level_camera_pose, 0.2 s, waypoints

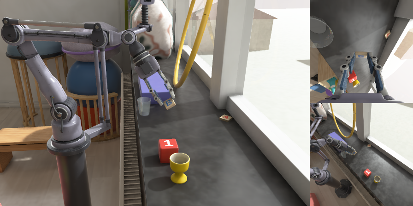R 36 358 886, 52 82 -23, 85 -51 10, 35. Camera 452, 0 40 92, 100 0 0
R509590472552582477585449510035

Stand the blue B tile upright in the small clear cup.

R506588473555583486582444487024
